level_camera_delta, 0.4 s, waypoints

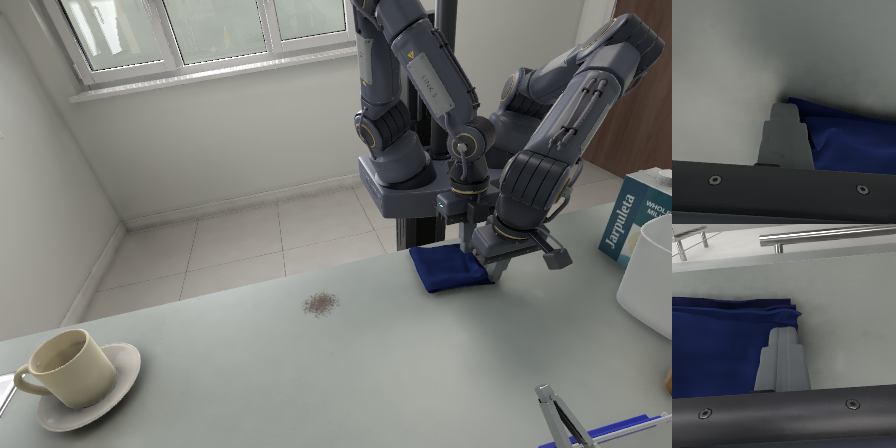R 213 476 571, 2 99 -10, 98 0 20, 0. L 239 480 490, -5 98 20, -97 0 -23, 0. Camera 497, -7 56 82, 99 12 0

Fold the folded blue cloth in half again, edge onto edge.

R497503508500500500501 L500502500
